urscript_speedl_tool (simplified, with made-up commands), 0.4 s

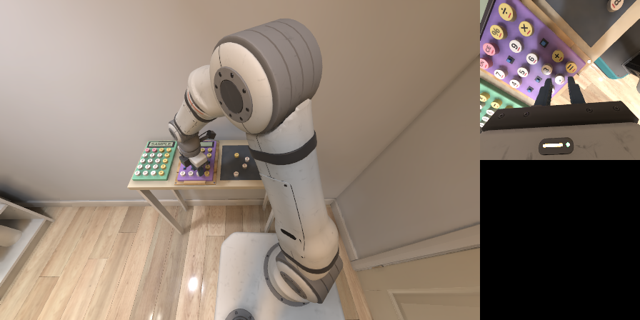R -168 569 391, -1 100 1, 72 1 -70, 28. Camera 628, 0 79 62, 100 0 0

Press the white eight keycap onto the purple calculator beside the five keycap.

speedl(in_tool([0.118, 0.101, -0.017, 0.00, 0.00, 0.09]), a=5)
rq_move(189)
